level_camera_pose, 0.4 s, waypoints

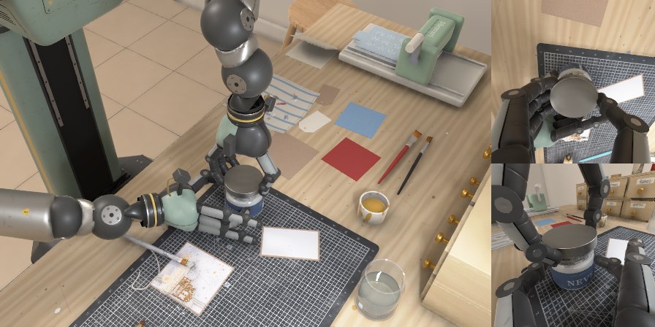R -14 736 596, 93 17 34, 34 0 -94, 65, tips 0 -44 144, 23 87 141, 0 38 141, -23 87 141. L -2 694 604, -2 100 -3, 83 0 -56, 64, tips 0 43 145, 23 -31 146, 0 -39 146, -23 -33 146. Camera 772, 0 74 68, 100 0 0
R497684399593517534534500406065t500500500i500500500m500500500r500500500 L499673401498600497583500444064t500500500i500500500m500500500r500500500

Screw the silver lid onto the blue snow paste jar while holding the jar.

R497684399593516533534500406050t500532494i500502498m500460483r500502498 L499678401498600497583500444049t500467492i500519495m500519497r500519496
